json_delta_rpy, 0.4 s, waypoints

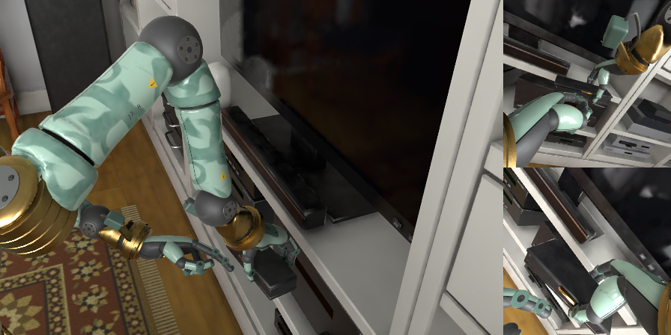R 358 -334 28, -2 1 -100, 81 -58 -2, 44, tips 13 11 105, 18 68 105, 3 68 105. L 291 -247 24, -49 -79 -37, -86 49 9, 0, tips 28 -65 80, 24 -93 101, 4 -34 54. Camera -179 -530 603, 77 32 -55, 39 -92 0

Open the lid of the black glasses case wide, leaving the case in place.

{"right": {"position": {"x": 0.0, "y": 0.0, "z": 0.4}, "grip": 0.36, "thumb": {"thumb_x": 3.2, "thumb_y": 37.1, "thumb_z": -12.1}, "index": {"index_x": -0.5, "index_y": -26.0, "index_z": -7.0}, "middle": {"middle_x": 0.3, "middle_y": -14.9, "middle_z": -4.0}}, "left": {"position": {"x": 8.1, "y": -10.8, "z": -1.8}, "thumb": {"thumb_x": 0.0, "thumb_y": 0.1, "thumb_z": 0.0}, "index": {"index_x": 0.0, "index_y": 0.2, "index_z": 0.1}, "middle": {"middle_x": 0.2, "middle_y": -0.1, "middle_z": 0.6}}}
